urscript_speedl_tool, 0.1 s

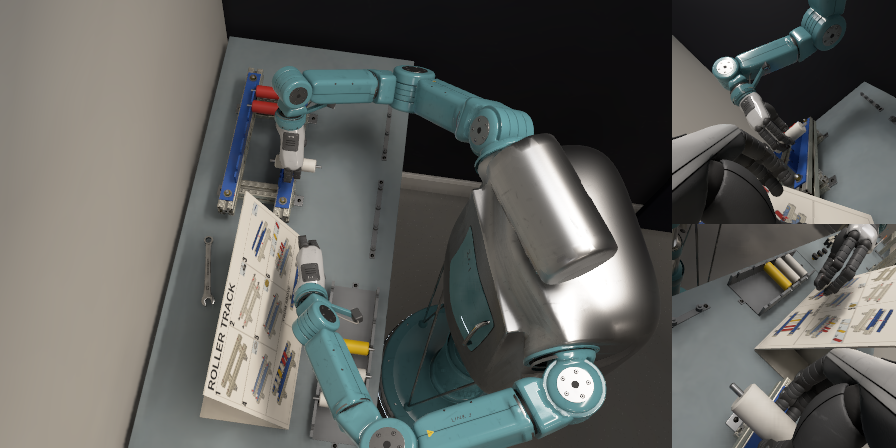R -30 1434 810, 3 97 24, -12 24 -96, 24, tips 15 27 124, 20 66 125, 4 66 125. L 4 1418 563, -7 91 41, 13 42 -90, 39, tips 15 -20 124, 21 -74 125, 4 -74 125. Base. Camera 2365, 4 91 42, 100 -4 0

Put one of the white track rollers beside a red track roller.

speedl(in_tool([-0.151, -0.205, 0.053, 0.30, -0.03, -0.03]), a=5) # right
rq_move(230) # right
set_thumb([0.000, 0.000, 0.000]) # right
set_index([0.000, 0.000, 0.000]) # right
set_middle([0.000, 0.000, 0.000]) # right
speedl(in_tool([0.000, 0.000, 0.000, 0.00, 0.00, 0.00]), a=5) # left
rq_move(151) # left
set_thumb([0.000, 0.000, 0.000]) # left
set_index([0.000, 0.000, 0.000]) # left
set_middle([0.000, 0.000, 0.000]) # left
set_base([0.000, 0.000, 0.00])
